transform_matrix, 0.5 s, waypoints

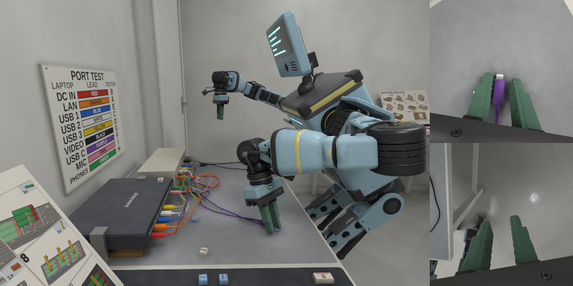R 511 -260 207, 3 2 -100, 35 -94 0, 23. L 376 471 15, -23 25 -94, 72 69 1, 22. Base. Camera 513 1049 398, 2 -97 -25, -100 -2 -3
right matrix: 0.936 0.350 0.031 0.511 0.350 -0.937 0.015 -0.260 0.034 -0.004 -0.999 0.207; gripper: 0.023
left matrix: -0.649 0.725 -0.233 0.376 0.679 0.689 0.253 0.471 0.344 0.006 -0.939 0.015; gripper: 0.022
base: 0.000 0.000 0.000

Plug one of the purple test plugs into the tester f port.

right matrix: 0.936 0.350 0.031 0.511 0.350 -0.937 0.015 -0.261 0.034 -0.004 -0.999 0.207
left matrix: -0.649 0.725 -0.232 0.382 0.679 0.689 0.253 0.465 0.343 0.007 -0.939 0.015
